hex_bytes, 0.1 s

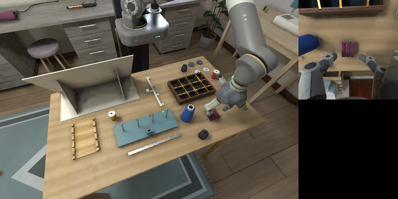R 328 552 332, 0 100 0, 96 0 26, 66, tips 0 -46 176, 30 125 157, 0 43 178, -30 124 158. Camera 1418, 0 81 58, 100 0 0

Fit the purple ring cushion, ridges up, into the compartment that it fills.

8158008768047E67EC914800800800800800800800800800800800800
